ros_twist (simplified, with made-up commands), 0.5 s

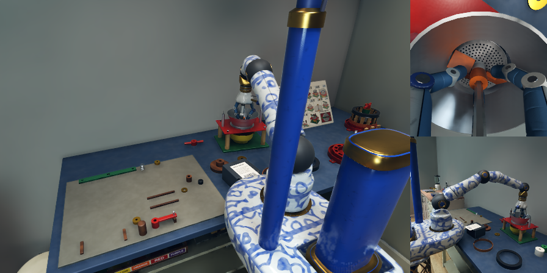R 642 -181 149, 2 2 -100, 17 99 2, 39, tips 0 -27 146, 24 14 146, -24 14 146. Base. Camera -413 479 686, 82 -34 -47, -39 -92 0

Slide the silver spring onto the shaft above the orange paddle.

twist: {linear: {x: -0.001, y: 0.002, z: 0.160}, angular: {x: 0.00, y: 0.00, z: 0.00}}
gripper: {position: 0.040}
thumb: {thumb_x: 0.000, thumb_y: -0.002, thumb_z: 0.000}
index: {index_x: 0.000, index_y: 0.000, index_z: 0.000}
middle: {middle_x: 0.000, middle_y: 0.000, middle_z: 0.000}
cmd_vel: {linear: {x: 0.000, y: 0.000}, angular: {z: 0.000}}
